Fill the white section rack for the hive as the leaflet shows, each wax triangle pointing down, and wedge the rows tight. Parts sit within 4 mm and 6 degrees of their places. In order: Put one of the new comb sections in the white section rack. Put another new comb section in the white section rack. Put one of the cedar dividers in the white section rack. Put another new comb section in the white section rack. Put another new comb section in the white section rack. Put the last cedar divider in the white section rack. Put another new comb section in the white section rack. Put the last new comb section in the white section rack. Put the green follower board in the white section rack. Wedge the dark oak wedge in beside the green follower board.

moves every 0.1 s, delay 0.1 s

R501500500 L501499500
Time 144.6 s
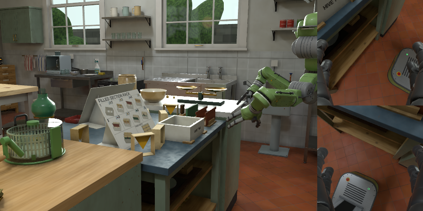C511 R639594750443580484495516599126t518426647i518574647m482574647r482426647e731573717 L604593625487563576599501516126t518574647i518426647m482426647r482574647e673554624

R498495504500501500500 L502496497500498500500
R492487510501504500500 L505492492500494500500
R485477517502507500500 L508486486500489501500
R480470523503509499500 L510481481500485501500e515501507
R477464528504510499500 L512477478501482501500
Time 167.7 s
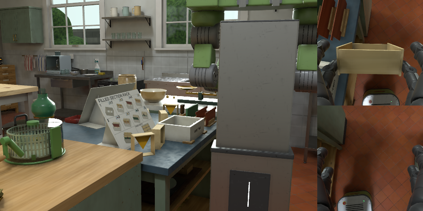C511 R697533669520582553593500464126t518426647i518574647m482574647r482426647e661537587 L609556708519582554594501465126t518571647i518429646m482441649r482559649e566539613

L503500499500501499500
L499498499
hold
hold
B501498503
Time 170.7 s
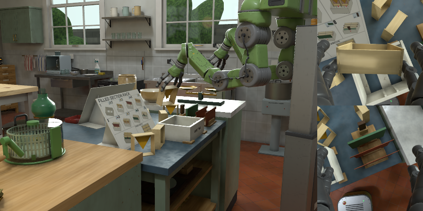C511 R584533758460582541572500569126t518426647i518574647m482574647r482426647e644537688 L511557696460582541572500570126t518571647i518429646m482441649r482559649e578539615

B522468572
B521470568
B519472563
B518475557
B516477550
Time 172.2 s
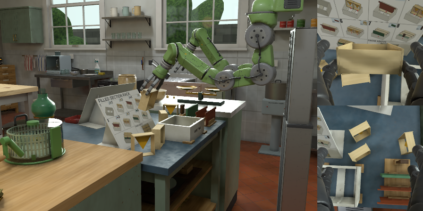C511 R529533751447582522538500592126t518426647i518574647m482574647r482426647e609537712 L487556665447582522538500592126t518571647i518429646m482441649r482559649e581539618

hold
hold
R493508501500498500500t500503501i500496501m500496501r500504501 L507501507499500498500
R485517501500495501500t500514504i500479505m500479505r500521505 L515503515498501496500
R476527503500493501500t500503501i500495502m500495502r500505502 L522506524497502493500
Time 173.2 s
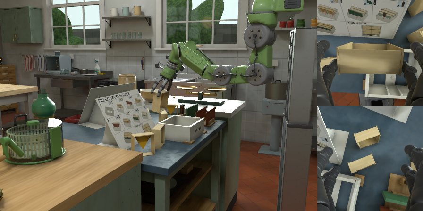C511 R509554754443582512521500598111t518434649i518562649m482562649r482438649e604544715 L503562684464592516542501591126t518571647i518429646m482441649r482559649e581534626

R462542504501489503500 L524523526497502492500
R462541504501489503500 L515531514498501495500
R462541504501489503500 L507531504
R463540504501489503500 L502523500
R466540503501490502500 L501513498
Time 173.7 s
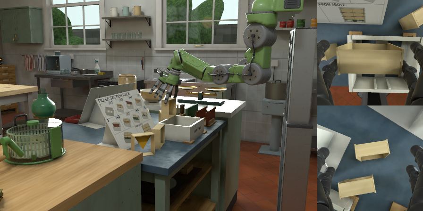C511 R487578757440580499499501600126t518429646i518571647m482571647r482429647e592543722 L512576694474596512544500590126t518571647i518429646m482441649r482559649e581534632

R472539503501492502500
R482533502500495502500
R492526500
R499514499501499501500
hold
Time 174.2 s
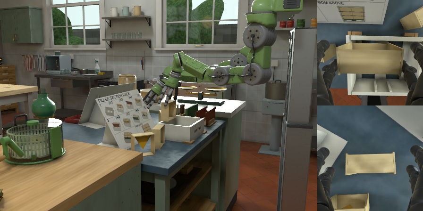C511 R478594758439579494491501600126t518429646i518571647m482571647r482429647e585538725 L512578694474596513544500590126t518571647i518429646m482441649r482559649e582535632

hold
hold
hold
hold
R500499498 L500499498
L500499497
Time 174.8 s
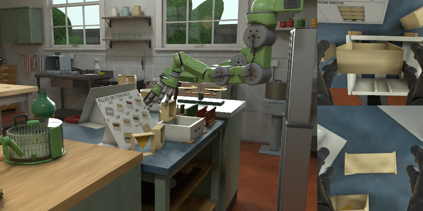C511 R478594758439579494490500600126t518429646i518571647m482571647r482429647e585539725 L512578694474596513544500590126t518571647i518429646m482441649r482559649e582535632

hold
R501498498
hold
hold
R502508499 L501508500
R502517499 L500517501500500499500
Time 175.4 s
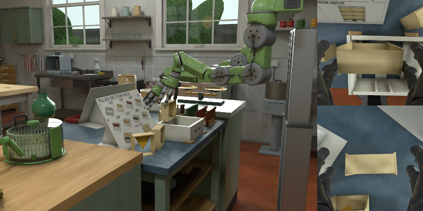C511 R478594757439579494490500600126t518429646i518571647m482571647r482429647e585539725 L512578693474596513544500590126t518571647i518429646m482441649r482559649e582535632

R502520499 L500524501
R501515500500500501500e497497502 L499524500500500499500e497511501
R501510499e498501501 L499527498e498508501
L499526497
Re498499501 L499526496501500501500e501513498
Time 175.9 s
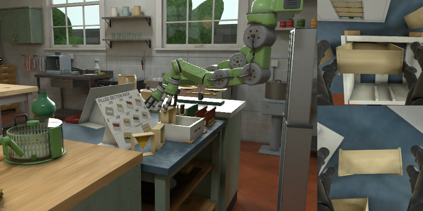C511 R478603758439579494490500600126t518429646i518571647m482571647r482429647e584539726 L511589694476596512544500590126t518571647i518429646m482441649r482559649e581539632

L499525497
L499521497
L500515498500500501500
L501508499
hold
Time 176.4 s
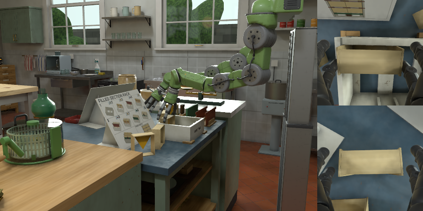C511 R478602758438579494490500600126t518429646i518571647m482571647r482429647e584539726 L510602693475596512544500590126t518571647i518429646m482441649r482559649e582544631

L501500499
hold
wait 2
Lm500500502r500500502
Lm500504503r500496503
Lm500507504r500493504
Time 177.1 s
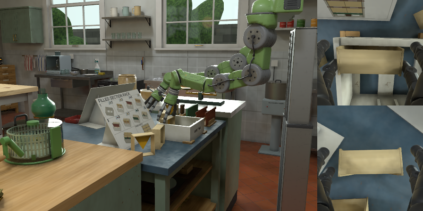C511 R478602758438579494490500600126t518429646i518571647m482571647r482429647e584539726 L510602693474596513544500590126t518571647i518429646m482439650r482561650e582544631

Lm500506503r500494503
Lm500502502r500498502
Lm500496500r500504500
hold
Lm500488496r500512496
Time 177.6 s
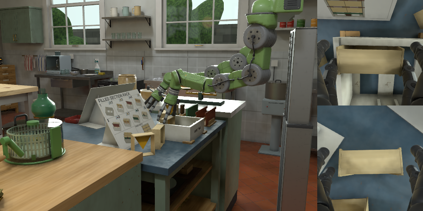C511 R478602758438579494490500600126t518429646i518571647m482571647r482429647e584539726 L510602693474596512544500590126t518571647i518429646m482436652r482564652e582544631

Lr500511496
Lm500493497r500507497
Lm500498498r500502498
Lm500498498r500502498
Rm500497499r500503499 Lm500499499r500501499
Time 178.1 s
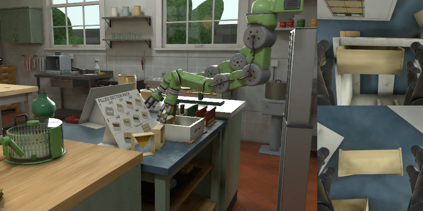C511 R478602758438579494490500600126t518429646i518571647m482571647r482429647e584539726 L510602693474596512544500590126t518571647i518429646m482427648r482573647e582544631

Rm500489502r500511502 Lm500499499
Rm500479504r500521504
Rm500479504r500521504
Rm500479502r500521502
Rm500479502r500521502
hold
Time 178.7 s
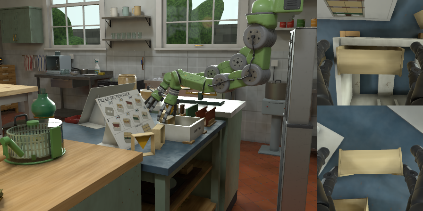C511 R478602758438579494490500600126t518429646i518571647m482559649r482441649e584539726 L510602693474596512544500590126t518571647i518429646m482426647r482574647e582544631

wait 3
R502488499e499491500 L503489498m500503500r500497500e500492500
R502476498 L504480495
R501462498 L502473486501498502500
R503457497500501500500 L499477473501497503500
R507449493500502500500 L492481462502495506500
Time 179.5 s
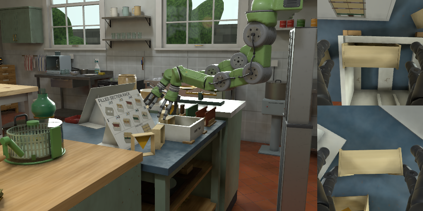C511 R478592758438579494490500600126t518429646i518571647m482559649r482441649e586538725 L511594690473595513542500591126t518571647i518429646m482429647r482571647e585542627

R514450487500504500500 L487490453503494507500
R524458478500508500500 L485495449503493508500
R532468471500510500500 L485496449502493508500
R539480466499512499500 L485496449502493508500
R541486465499513499500 L485496450502493508500
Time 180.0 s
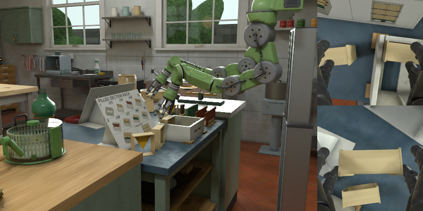C511 R487573750438578501501500600126t518429646i518571647m482559649r482441649e594542718 L504590669461591514534500594126t518571647i518429646m482429647r482571647e591546616

R542491464500514499500 L487500454502493508500
R542492464500514500500 L489505460502494507500
R542492464500513500500 L492512473501496505500
R542492464499513499500e534510478 L496515487
R542492464499514499500e532508481 L499512496500499501500
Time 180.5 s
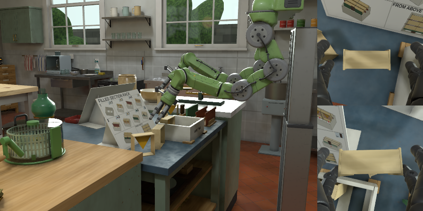C511 R510567731440578517527500596126t518429646i518571647m482559649r482441649e617552701 L497592647449585513524500597126t518571647i518429646m482429647r482571647e598551607

R540496466500513499500e531507484
R532509473500510499500
R522523481500507499500
R511529490
R504525497 L501500500
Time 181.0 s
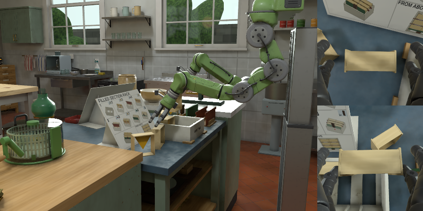C511 R526571718444578527544500590126t518429646i518571647m482559649r482441649e631556696 L497594647448585513523500597126t518571647i518429646m482429647r482571647e599551607

R501515500
hold
hold
hold
hold
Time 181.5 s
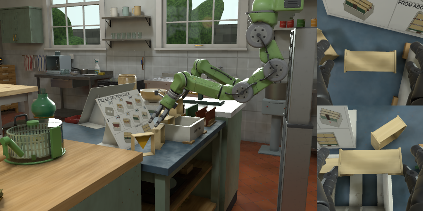C511 R526577718445579527544500590126t518429646i518571647m482559649r482441649e632557696 L497594647449585512523500597126t518571647i518429646m482429647r482571647e599551607

hold
L501499500
R501500501
hold
R502499500
L502499500
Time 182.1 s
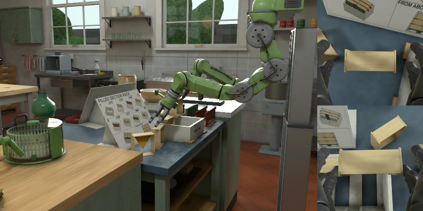C511 R526577718445579527544500590126t518429646i518571647m482559649r482441649e632557696 L497594647449585512523500597126t518571647i518429646m482429647r482571647e599551607

hold
R501499498500501501500
R500499495500501502500
R499501494
R499502495501499501500
